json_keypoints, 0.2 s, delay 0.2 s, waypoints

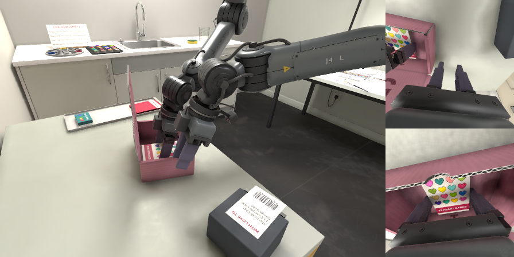R 342 -31 21, 26 2 -97, -4 100 1, 89. L 308 144 116, 35 1 -93, -4 100 0, 30. Base. Camera 379 541 441, -21 -83 -51, -98 22 4
{"right": {"points": [310.7, -32.4, 136.8, 343.7, -85.2, 20.6, 339.4, 24.1, 21.2]}, "left": {"points": [265.1, 142.7, 228.1, 306.7, 169.2, 115.9, 308.7, 119.3, 116.0]}, "base": [0.0, 0.0, 0.000]}

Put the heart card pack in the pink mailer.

{"right": {"points": [310.2, -32.0, 136.3, 344.5, -87.1, 20.4, 339.3, 26.8, 20.8]}, "left": {"points": [266.0, 142.3, 227.2, 307.6, 168.8, 115.0, 309.5, 119.0, 115.1]}, "base": [-0.2, 0.2, 0.000]}
